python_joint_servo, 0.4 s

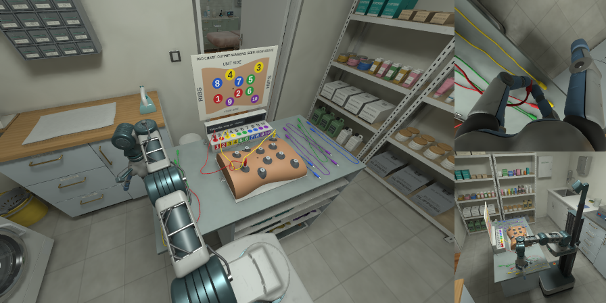R joints -90 83 68 22 -72 90 78, 543 288 949, 0 0 -100, 100 -1 0, 5, tips 0 -12 156, 103 0 153, 0 13 157, -101 0 154. Torso joints 596. Base. Camera 15 133 1571, 65 -27 -71, -38 -93 0
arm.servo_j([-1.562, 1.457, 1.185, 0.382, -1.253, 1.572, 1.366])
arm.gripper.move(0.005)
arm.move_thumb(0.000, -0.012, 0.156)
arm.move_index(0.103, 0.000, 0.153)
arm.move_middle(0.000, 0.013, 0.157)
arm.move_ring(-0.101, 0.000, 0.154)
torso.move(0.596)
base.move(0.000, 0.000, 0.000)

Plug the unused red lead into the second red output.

arm.servo_j([-1.424, 1.556, 1.017, 0.555, -1.217, 1.569, 1.092])
arm.gripper.move(0.000)
arm.move_thumb(0.000, 0.006, 0.145)
arm.move_index(0.098, 0.000, 0.155)
arm.move_middle(0.000, -0.016, 0.137)
arm.move_ring(-0.098, 0.000, 0.155)
torso.move(0.595)
base.move(0.000, 0.000, 0.001)
